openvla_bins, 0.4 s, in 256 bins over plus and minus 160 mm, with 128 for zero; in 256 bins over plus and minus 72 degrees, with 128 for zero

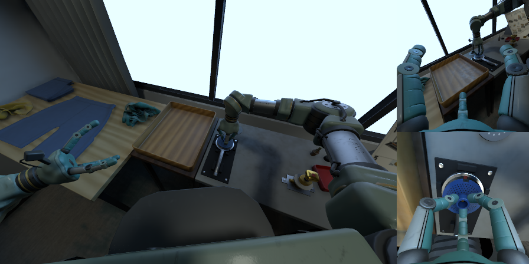R 146 40 703, 0 66 75, 73 51 -45, 20, tips 0 -18 145, 15 9 146, -16 9 146. L -282 50 410, 78 -42 46, 61 38 -70, 142, tips 0 82 147, 71 -41 147, -71 -41 147. Base. Camera 615, 0 -66 -75

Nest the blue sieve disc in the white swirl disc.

128 132 133 128 128 128 8 128 128 128 128 128 128 128 128 128 128 128 128 128 128 128 255 128 128 128 128 128 128 128 128 128 128 128 128
